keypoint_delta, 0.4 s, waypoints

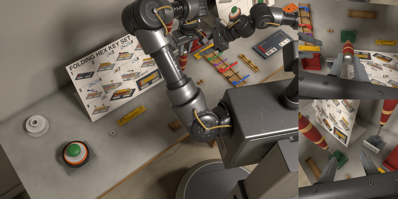R 240 1140 951, -75 66 0, -1 0 100, 55. L 150 1051 863, 0 100 0, -89 0 -46, 26. Camera 1359, 0 86 51, 100 0 0

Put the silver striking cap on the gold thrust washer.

R499500500 L500501500490500497509500504
